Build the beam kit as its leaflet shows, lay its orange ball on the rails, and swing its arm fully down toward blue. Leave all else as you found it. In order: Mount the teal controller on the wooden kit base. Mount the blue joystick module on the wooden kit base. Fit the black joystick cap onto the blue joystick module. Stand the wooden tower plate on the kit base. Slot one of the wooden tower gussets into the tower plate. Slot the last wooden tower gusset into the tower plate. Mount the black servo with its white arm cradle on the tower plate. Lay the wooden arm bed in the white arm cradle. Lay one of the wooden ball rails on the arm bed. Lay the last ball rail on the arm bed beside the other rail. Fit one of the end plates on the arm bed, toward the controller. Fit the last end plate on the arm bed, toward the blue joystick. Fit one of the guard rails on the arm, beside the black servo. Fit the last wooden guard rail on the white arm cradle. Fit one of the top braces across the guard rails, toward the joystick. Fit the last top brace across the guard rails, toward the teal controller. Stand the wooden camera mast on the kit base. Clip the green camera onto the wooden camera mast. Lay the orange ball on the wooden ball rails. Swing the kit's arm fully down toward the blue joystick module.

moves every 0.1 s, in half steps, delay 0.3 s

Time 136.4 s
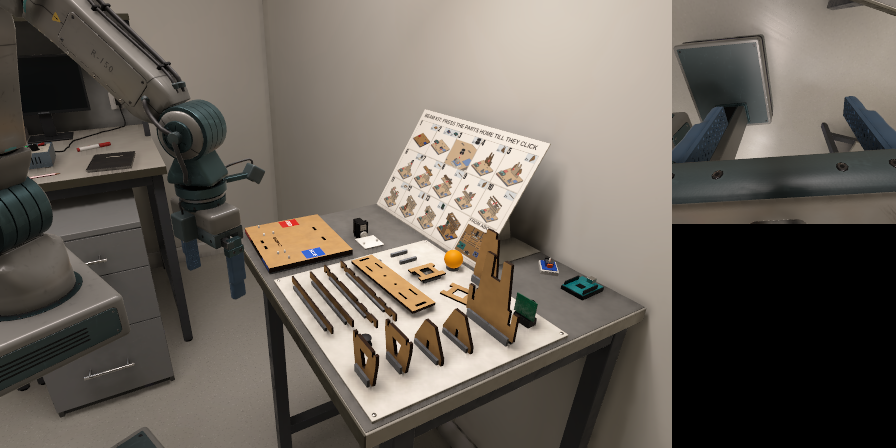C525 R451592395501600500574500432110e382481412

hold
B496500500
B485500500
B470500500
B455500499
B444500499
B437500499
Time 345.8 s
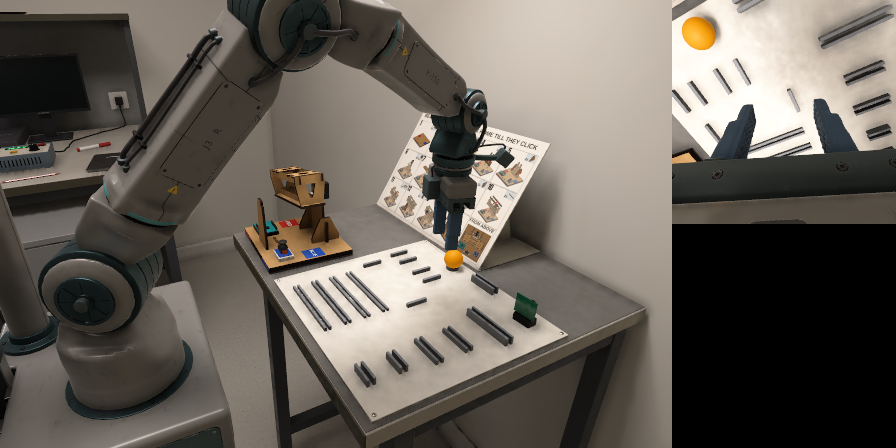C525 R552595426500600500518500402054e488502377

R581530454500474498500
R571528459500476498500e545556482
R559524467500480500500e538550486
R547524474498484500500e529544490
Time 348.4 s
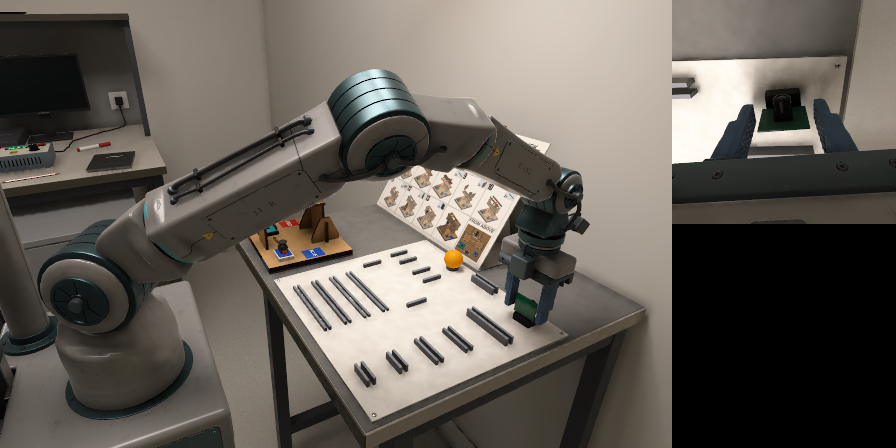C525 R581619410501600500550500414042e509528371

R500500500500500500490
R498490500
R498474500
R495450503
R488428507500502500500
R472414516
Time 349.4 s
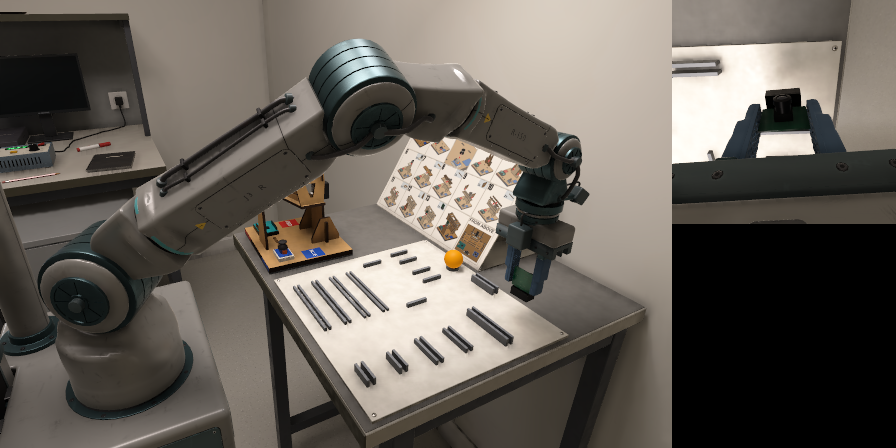C525 R575602413501600500549500413041e502517371

R401460554500502502500
R398464558500502502500
R398464558
R398464556500502502500
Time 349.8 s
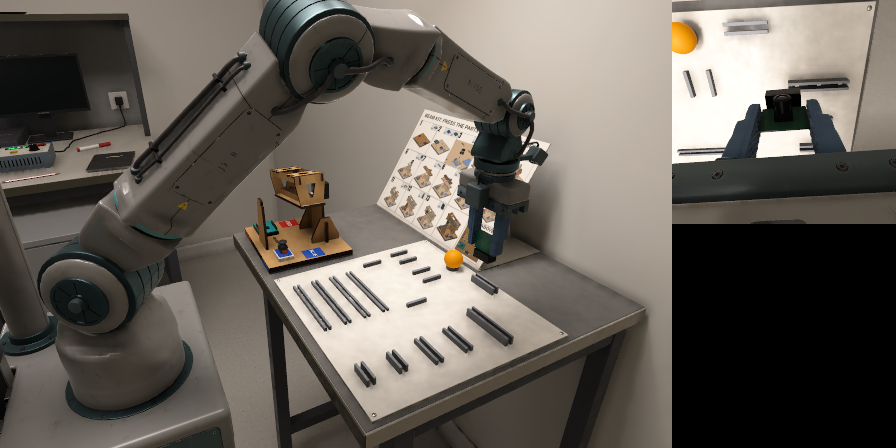C525 R557590423501600500548499412041e490503373

R398464556
R398466556500502500500e443464513
R398464558500502500500
R398464556
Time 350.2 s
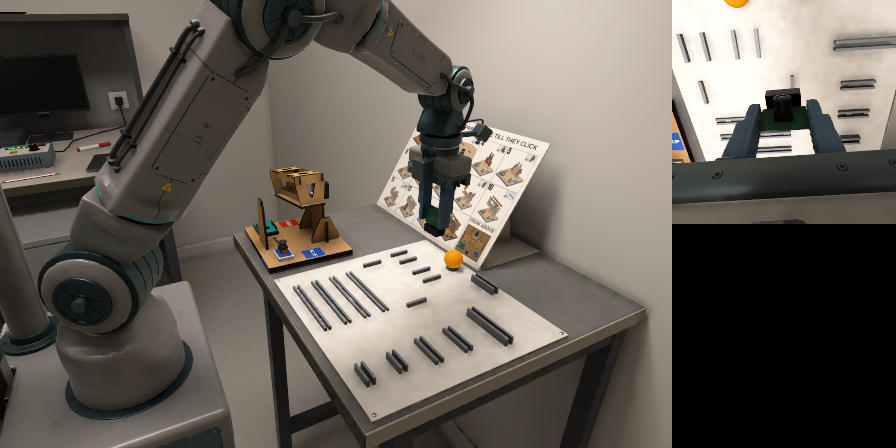C525 R536583435501600500547500412041e477494377

R400464558501502502500
R400466556
R400464556500502500500
R398464558500502500500
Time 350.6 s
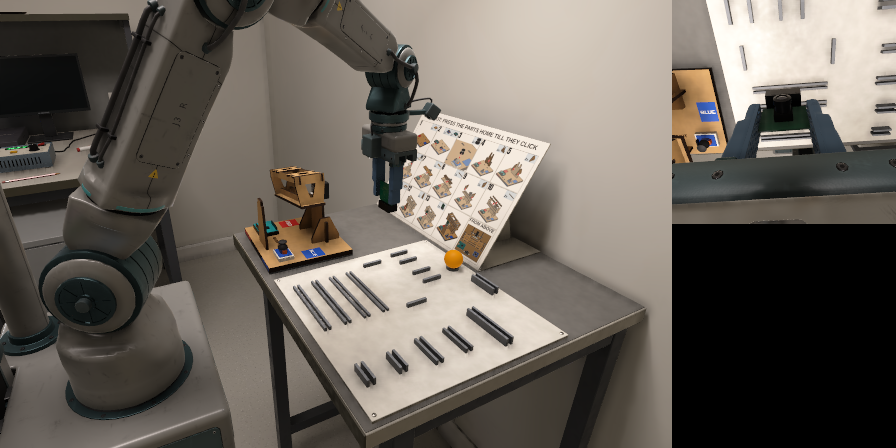C525 R516576446501600500546500411041e466488380

R398464558
R398466556500502502500
R398466556500502502500
R398466558
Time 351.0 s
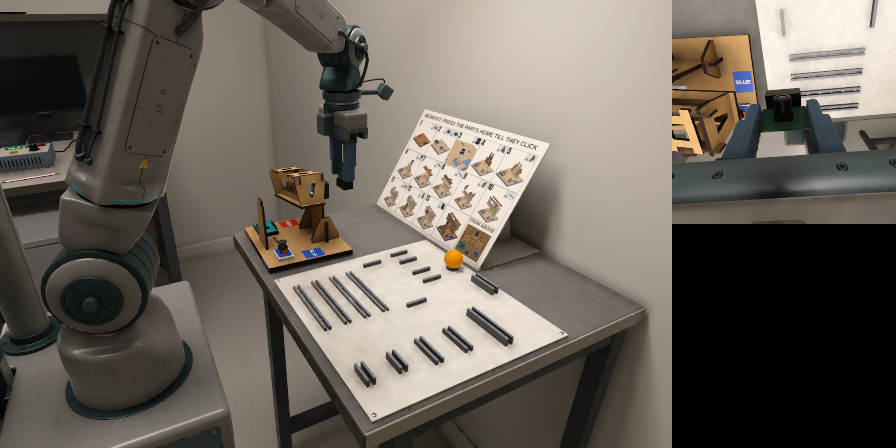C525 R496569458501600500544500410041e456484383

R398466558500502500500e483498519
R398476556e492502523
R400492556500502500500
R409520552
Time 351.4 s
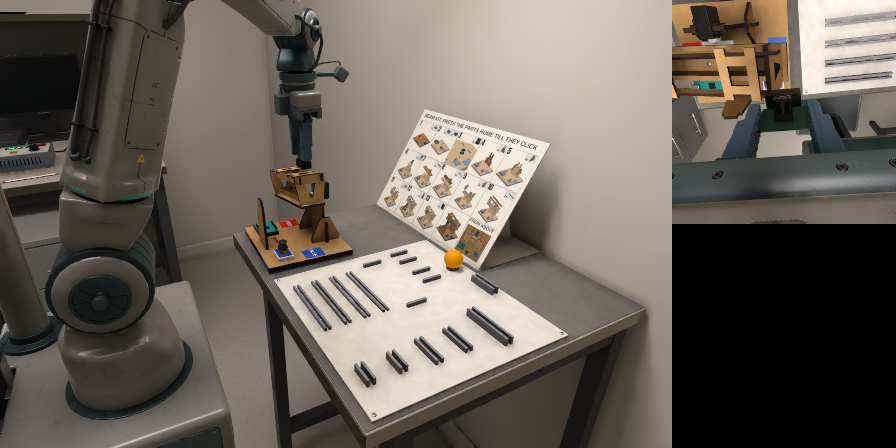C525 R475562469501600500543500410041e450483387

R429552541502502500500
R453574524
R477580511501502502500
R491572504
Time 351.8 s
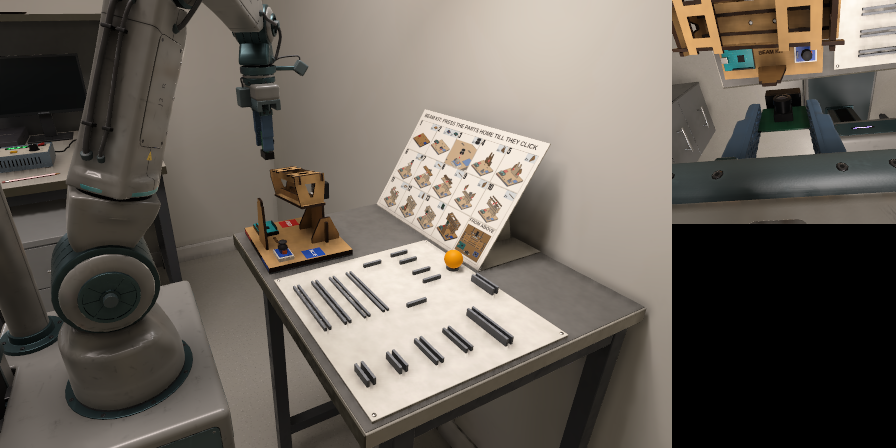C525 R457565479501600500542499409041e451485394

R500560502
R500546500
R498532500
R500520500
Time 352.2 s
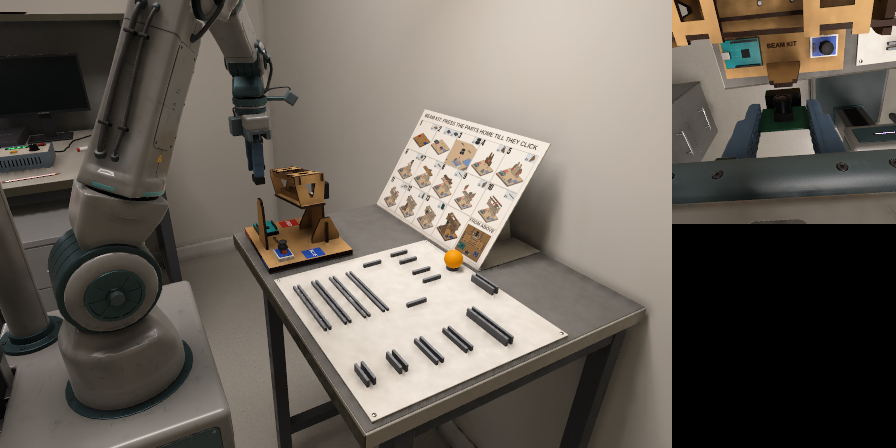C525 R454580481500600500541500409041e454488400

hold
hold
hold
R500500500
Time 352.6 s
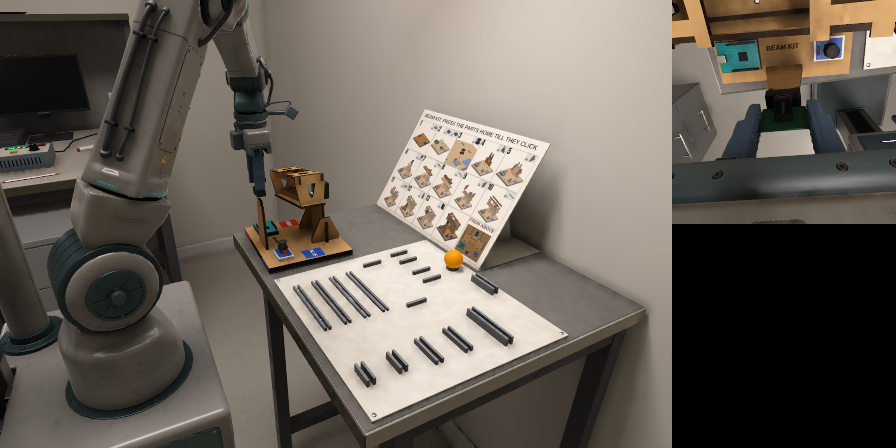C525 R454585481500600500541500409041e455489401

R500504498500500498500
R500506498
R500508500
R500510500
R500512500
R500512500
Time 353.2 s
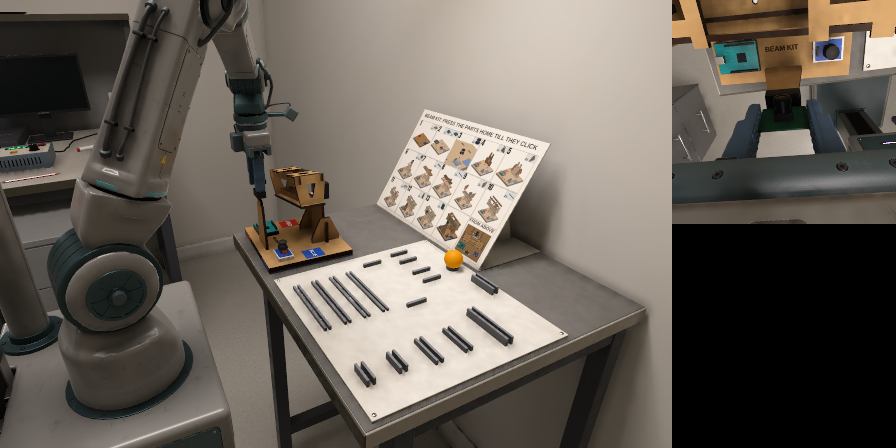C525 R454586481501600501541500409041e455489402

R500510500
R500512500
R500512500
R500512498
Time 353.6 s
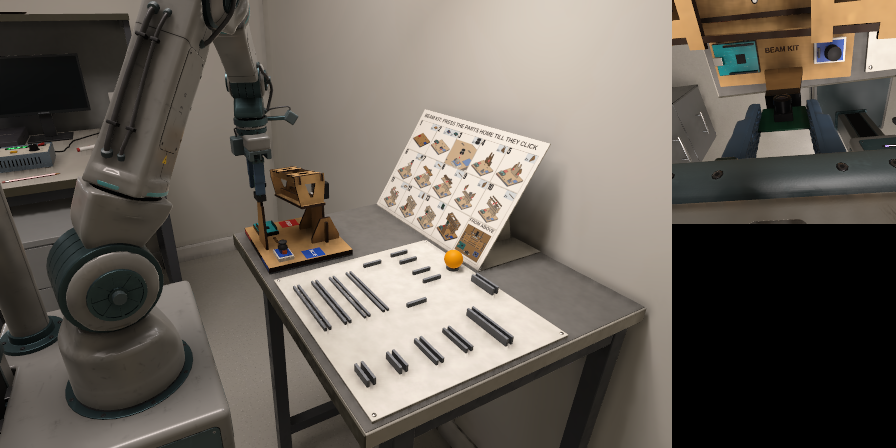C525 R454588481501600501541500409041e456489403

R500510498
R500510498
R500514500e511506505
R500518500500502500500
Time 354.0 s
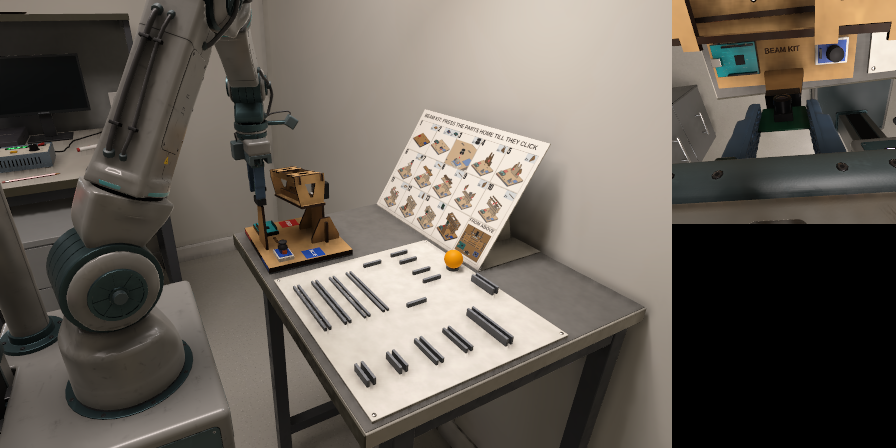C525 R453590481501600501541500409041e456490403

hold
hold
R502512500
R502508500
